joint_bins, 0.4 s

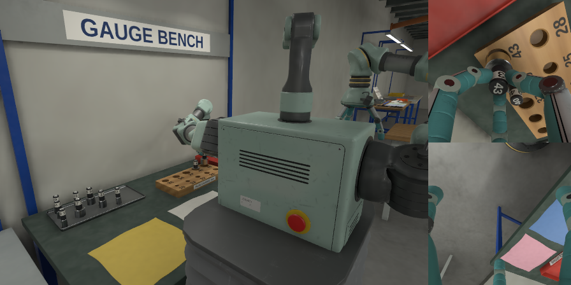R joints 116 15 -86 90 -108 124 124, 453 -21 1181, 0 0 -100, 0 100 0, 142, tips 0 -82 147, 71 41 147, -71 41 147. L joints 66 64 -38 51 111 -133 116, 456 668 967, 0 0 -100, -1 -100 0, 18, tips 0 16 146, 16 -9 146, -14 -8 146. Torso joints 373. Base. Camera -481 -213 1372, 73 63 -26, 65 -76 0

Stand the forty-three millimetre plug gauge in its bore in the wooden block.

128 128 128 128 128 128 128 255 128 128 128 128 128 128 128 128 128 123 128 129 127 124 135 123 5 128 128 128 128 128 128 128 128 128 128 128 128 128
